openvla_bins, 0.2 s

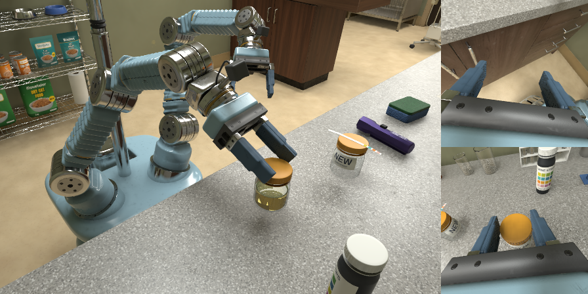R 88 26 504, 66 73 -19, -65 42 -64, 54. L 85 -152 873, -1 95 -31, -99 -4 -10, 94. Camera 1312, 3 -82 -57

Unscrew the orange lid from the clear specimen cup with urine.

111 112 151 127 128 127 119 126 148 93 110 141 136 255
